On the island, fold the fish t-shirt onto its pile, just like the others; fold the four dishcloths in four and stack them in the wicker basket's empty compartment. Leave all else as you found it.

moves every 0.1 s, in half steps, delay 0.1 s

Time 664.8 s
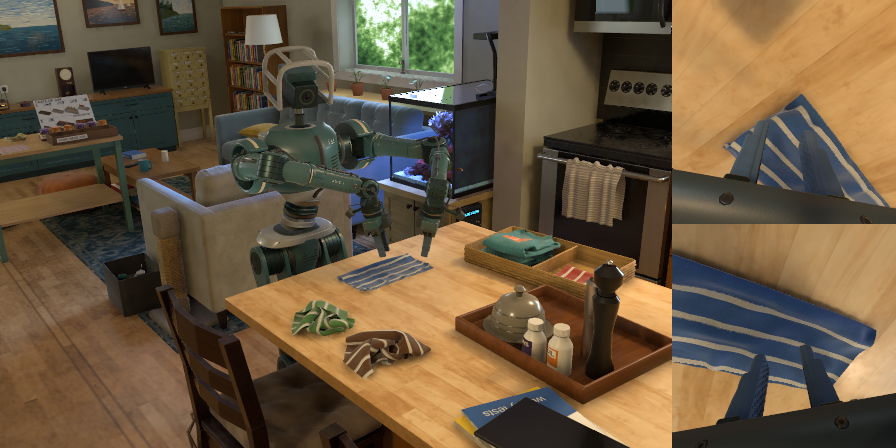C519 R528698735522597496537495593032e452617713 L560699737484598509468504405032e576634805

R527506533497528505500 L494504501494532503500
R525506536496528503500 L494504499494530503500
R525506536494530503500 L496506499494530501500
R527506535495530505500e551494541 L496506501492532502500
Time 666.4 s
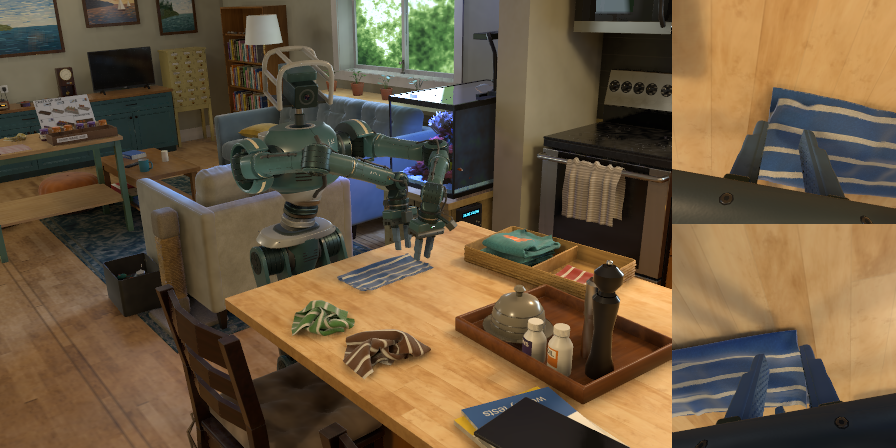C519 R544704755507598479580507559032e479620734 L558704738485599507420492441032e577637807

R504520499 L502518502
R502516500 L500512500
R500514500 L500510500
R500512500 L500510500
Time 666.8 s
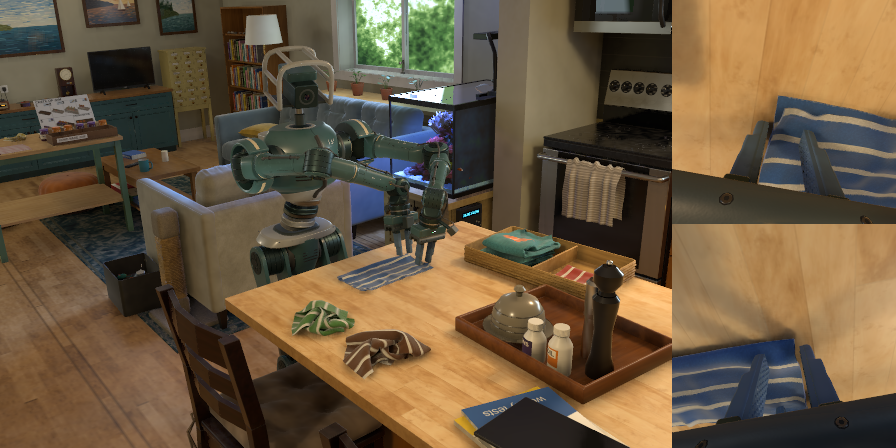C519 R544708755507598479580507559032e480623734 L558708738486599507420492441032e577639807

R500512500 L500510500
R500512500 L500510500
hold
hold
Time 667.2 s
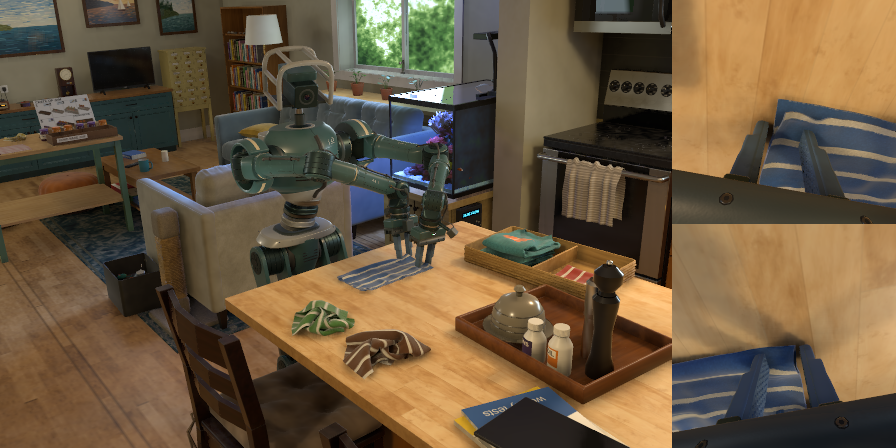C519 R544710755507598479580507559032e480624734 L558709738486599507419493441032e577640807

R500504498500500502468 L498508500500500502468
R498504498 L498508498
R495504497 L495506497
R493504493 L489506494
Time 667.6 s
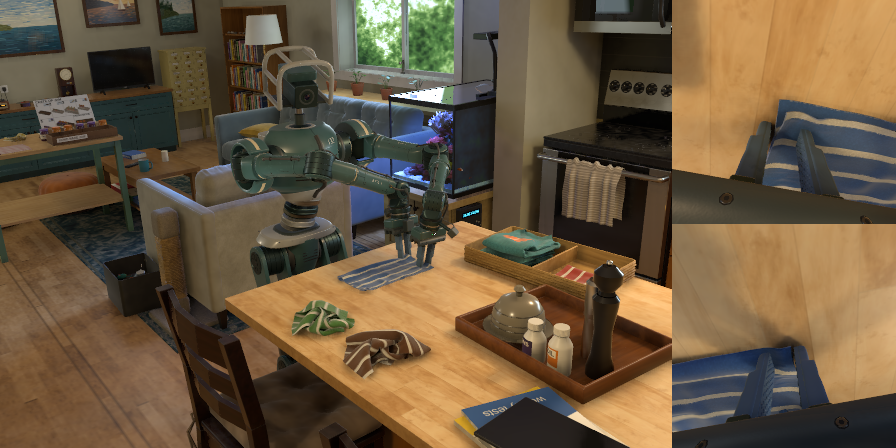C519 R544710755507598479580507560013e480624734 L559709739486599507420493441017e576640806

R495504495 L493506495
R498504498 L498506500
R498504498e500494502 L498506500
R495504497 L498506498
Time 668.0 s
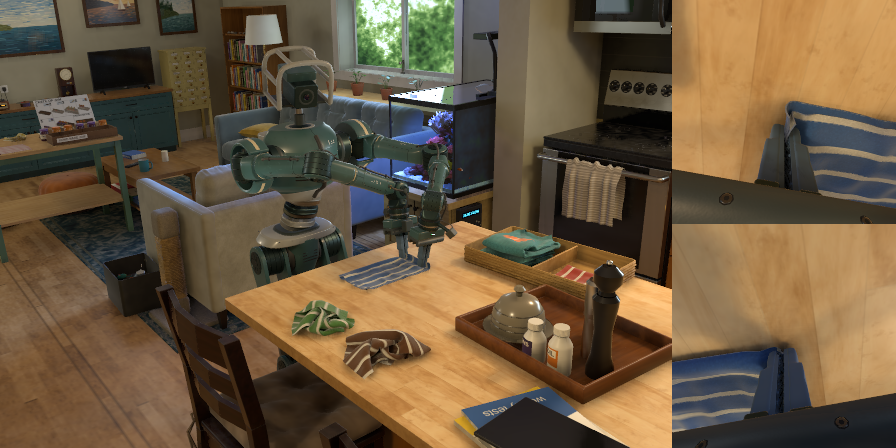C519 R543710754507598479580507559003e480623734 L557709738485599507420492441003e576640806

R496504499500500500500
hold
hold
R495488497 L497490496502500498500
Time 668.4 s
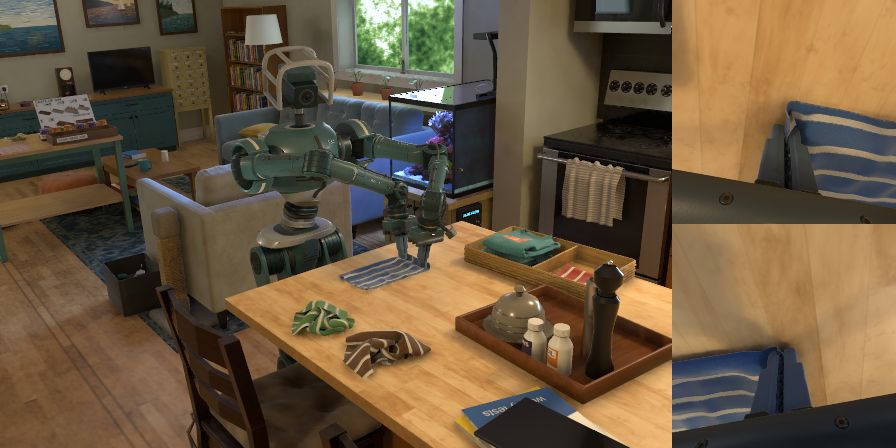C519 R543710754507598479580507559003e480623734 L557709737485599507420492441003e576640806

R493474495502500498500 L493474495
R493464495 L493464493502500498500
R491462498502500498500e495488493 L493464493502500498500e494476491
R493462495504500497500e484474489 L493464493502500498500e494474489
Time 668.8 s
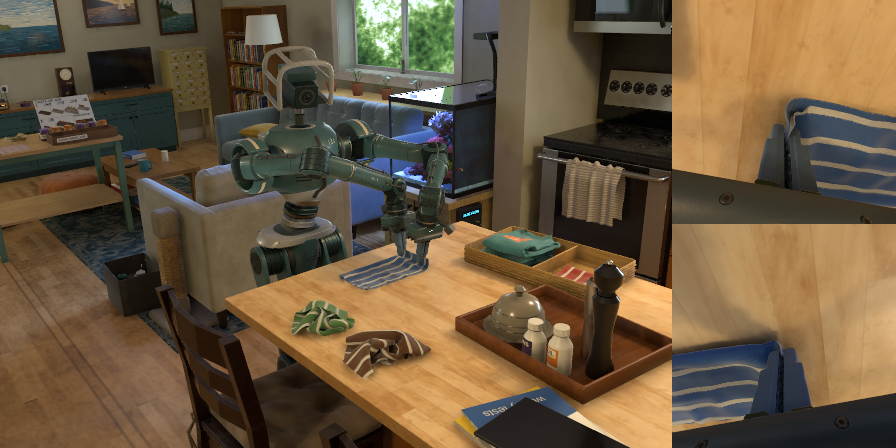C519 R542704753508598480580505559003e477619731 L556703736487599508419494441003e575636804

R493466495 L495468495502500498500
R495480497 L497480496
hold
hold
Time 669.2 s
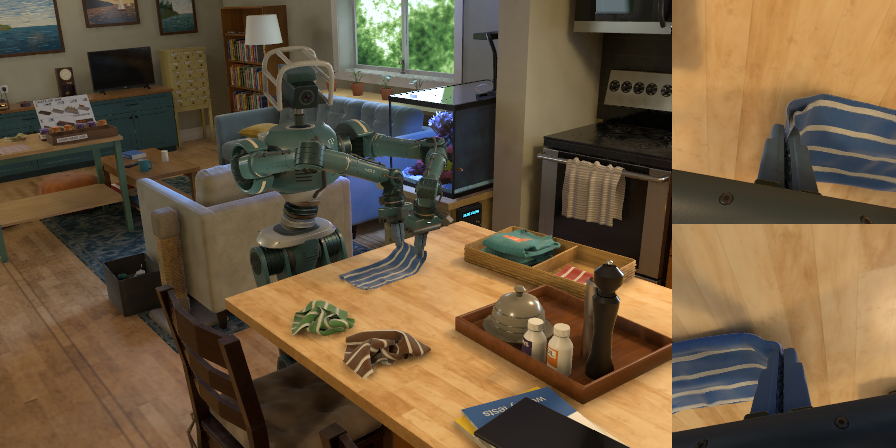C519 R540698752510598481580504559003e474615730 L555698736488599509419496441003e575634803

L500500500
R498496500 L498496500
R491480496500494500500 L495478497502494500500
R484460489500486500500 L491460496502486500500
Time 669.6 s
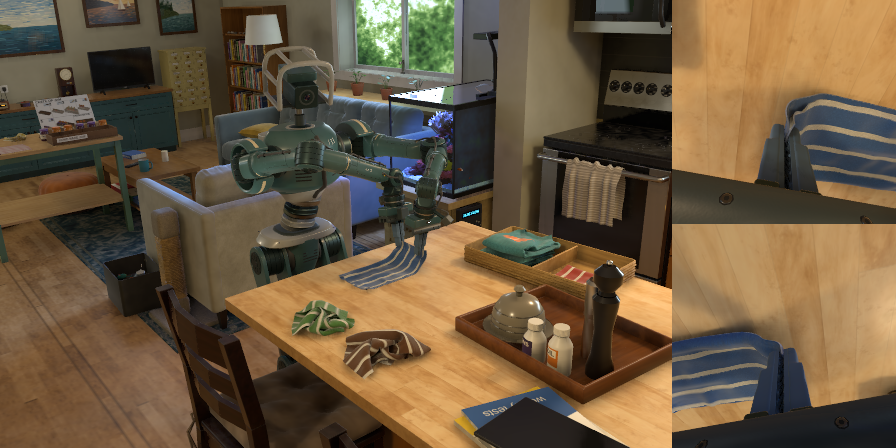C519 R540698752509598481580504560003e473614729 L555697736488599509420496441003e574633803

R479452488500484500500 L487452494500484500500
R479450488500484500500 L487452494500484502500
R479452488500484500500 L487450496502484502500
R479452488500484502500 L487452496502484500500e496472499
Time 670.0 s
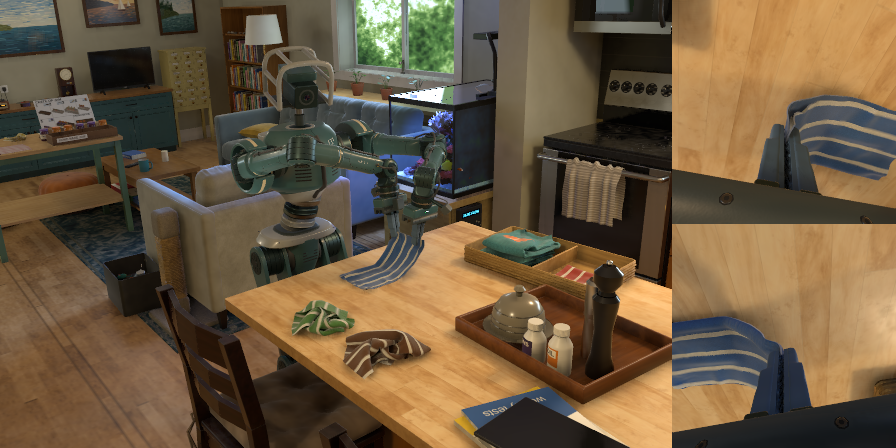C519 R536687749512598482572503569003e466608725 L552686734486599508428496431003e574628803

R479450488500484502500 L487452494500484500500e496472499
R479452486500484500500 L489452496500484502500e496476501
R479454486500480500500 L489454498502480502500e496478503
R478458484500474500500 L488456500502474502500e499478506
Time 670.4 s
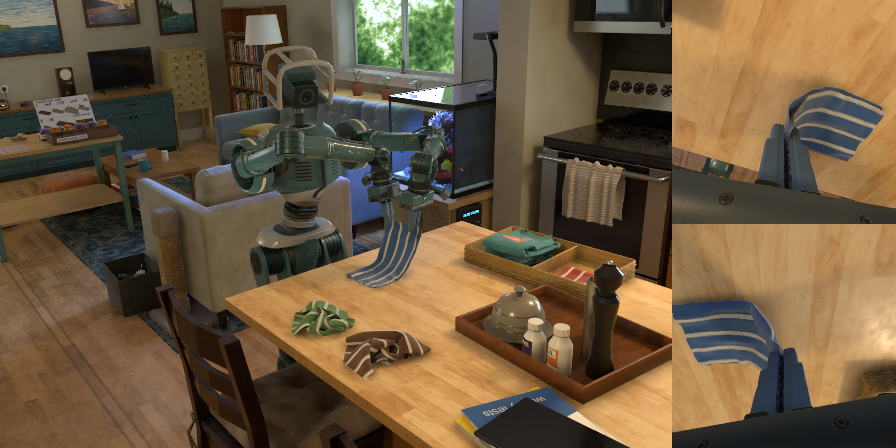C519 R531676747514598484563503578003e458603721 L549676733485599507437496422003e573622802

R478458484502472500500 L486456503502472502500e499478506
R480458482502472500500 L487458505502472502500e500476508
R480458483500470500500 L486458503500470502500
R478458484500470502500 L488456502500470502500
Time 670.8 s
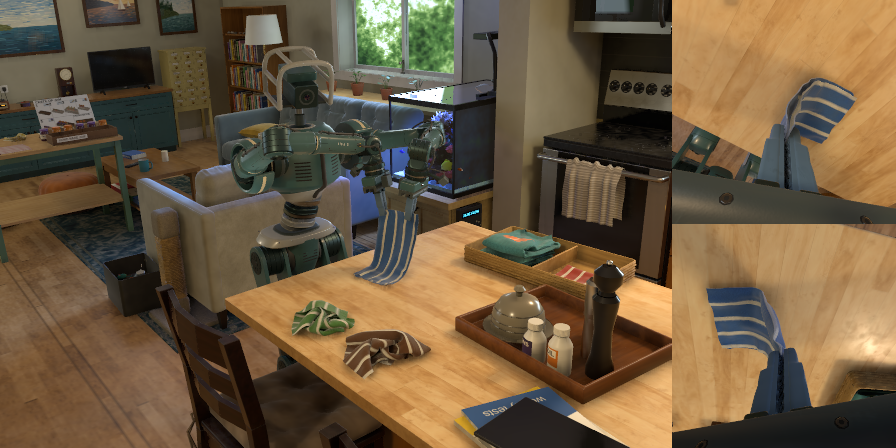C519 R527667743518598488545502589003e449601717 L546666734483598505455496411003e573617804

R478458484500472502500e464490491 L487458505502472502500
R480458482500472500500e464490491 L486458503502472502500
R478456484500472500500e466494490 L486456503502472502500
R478458484502472500500e466498490 L486456503502472502500
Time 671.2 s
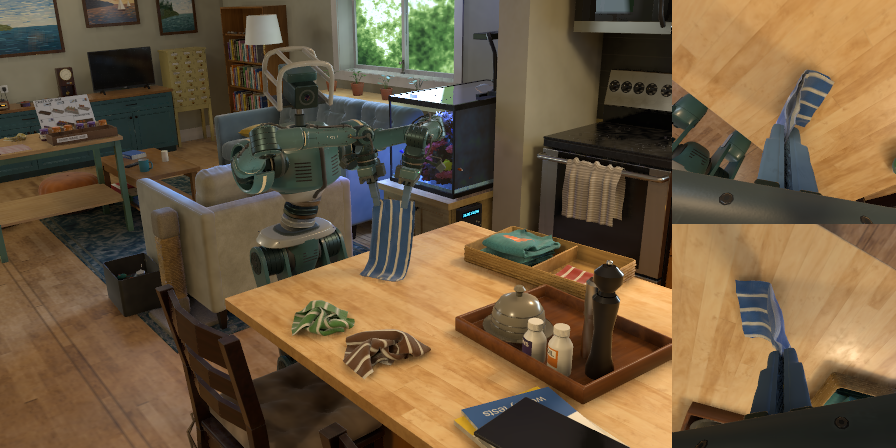C519 R522657739520598493524502597003e441599715 L543656735481598501476497403003e572612805

R478458484502472500500 L486458503502472502500
R480458483500470500500 L488458502500472502500
R487462486500470502500 L489462506500472500500
R493464487500472502500 L490464510500472500500e499472515
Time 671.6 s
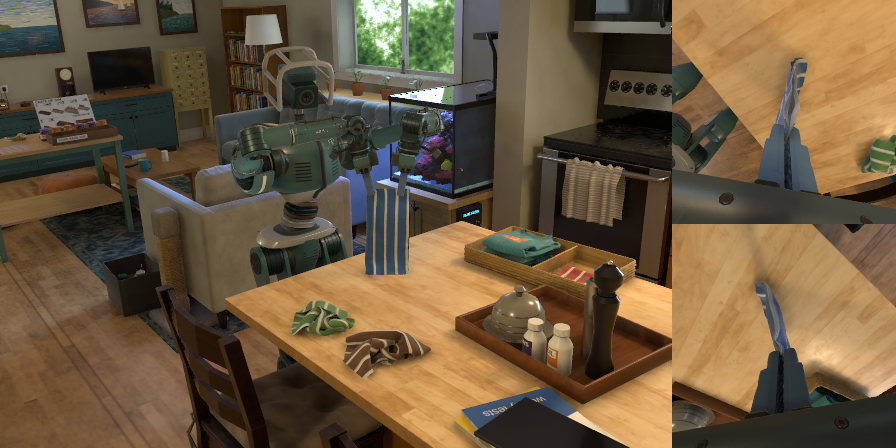C519 R517648735521598498502502600003e435600713 L540647735480598498498498400003e571608807

R496466489500472500500 L490464510500472502500
R496464489500472500500 L490464510500472502500
R496466491502472502500 L492466510502472502500
R496464491502470500500 L492464510502470502500
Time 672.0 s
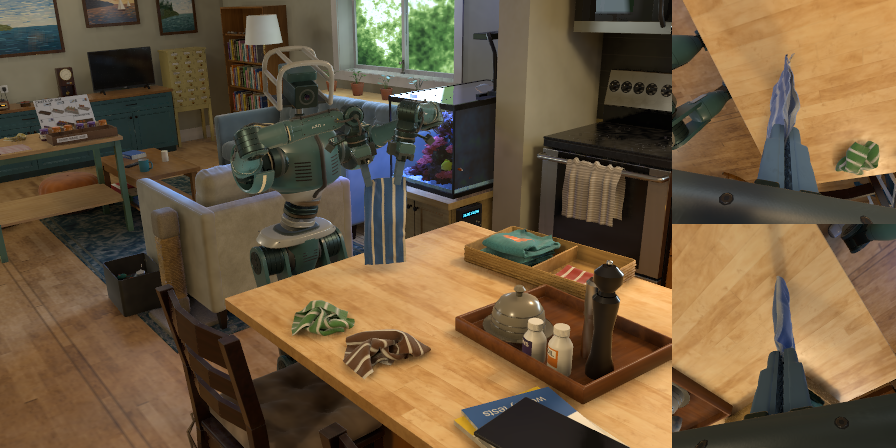C519 R516640733520598503480501598003e434600713 L538639737481598494520498402003e571602810

R496466491500470500500 L490464510500472502500
R496466489500472500500 L490464510500472500500
R496464491500472500500e503490506 L490466510500472500500e491472514
R496464489500472500500 L490464510500472502500
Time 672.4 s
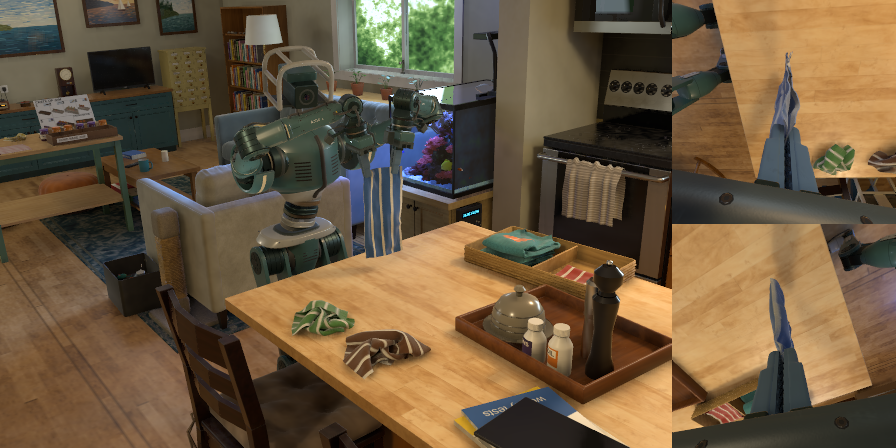C519 R516632731519598508459500591003e434599713 L536631740482598490541499409003e570597813

R496464489500472500500 L490464510500472502500
R496468491500472502500 L491468508500474502500
R497482494500482502500 L495480505502484500500
R500494498 L498494502502494500500
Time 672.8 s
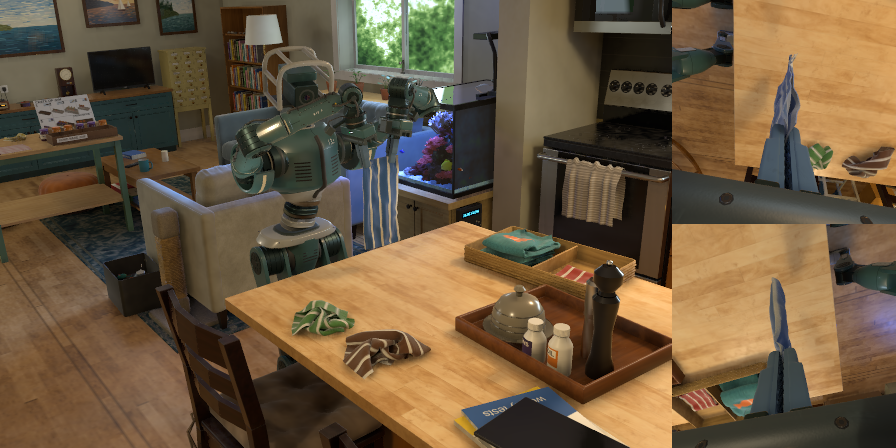C519 R515625728517598512441500581003e436598714 L534624742483598487558499418003e568593815

hold
hold
hold
hold
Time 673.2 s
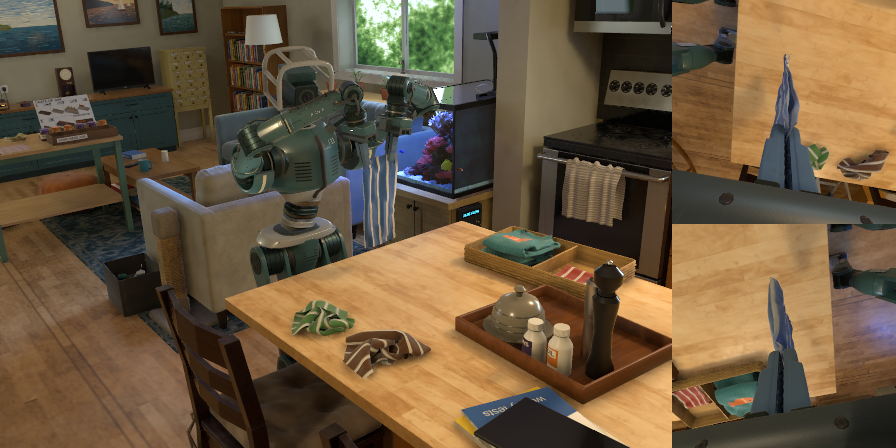C519 R515624728516598512441500580003e436598715 L533623742483598488559500419003e568593815

hold
hold
hold
hold
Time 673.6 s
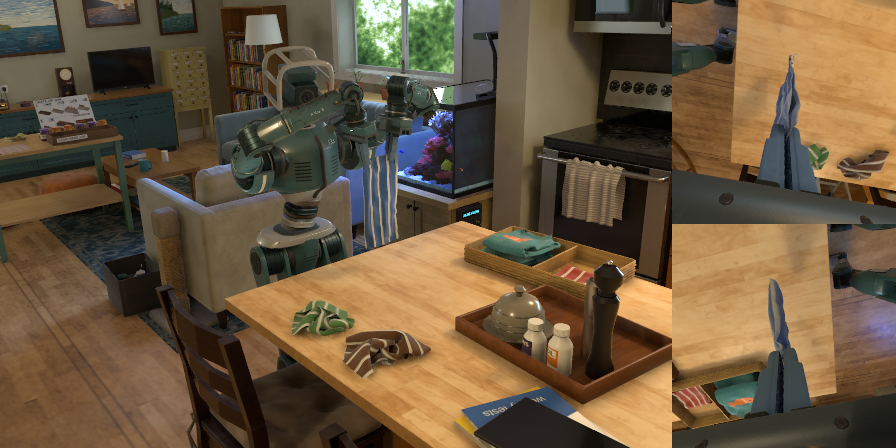C519 R515624728516598512441500581003e436598714 L534623742483598488559500419003e568593815

hold
hold
hold
hold
